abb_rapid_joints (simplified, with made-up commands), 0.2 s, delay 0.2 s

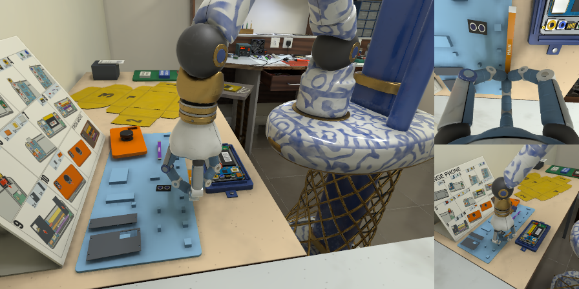R joints -20 35 5 104 -7 37 -112, 500 182 44, 6 0 -100, -76 64 -5, 2, tips 0 -9 134, 8 6 134, -6 3 132. Torso joints 504. Base. Camera 616 563 360, -35 -81 -47, -93 37 5
MoveAbsJ [-19.5,35.3,4.6,104.4,-6.5,37.3,-111.7], v10, fine, tool0;
g_MoveTo 1.5;
Set_thumb [0.0,-9.1,133.6];
Set_index [8.0,6.2,133.9];
Set_middle [-6.2,3.3,131.9];
Set_torso [503.7];
Set_base [0.0,0.0,0.0];

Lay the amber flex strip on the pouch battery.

MoveAbsJ [-16.9,22.0,2.9,129.2,-9.9,23.4,-111.9], v500, fine, tool0;
g_MoveTo 0.0;
Set_thumb [0.0,-5.9,131.7];
Set_index [4.6,2.3,131.2];
Set_middle [-5.8,3.1,131.3];
Set_base [0.1,-0.1,0.0];
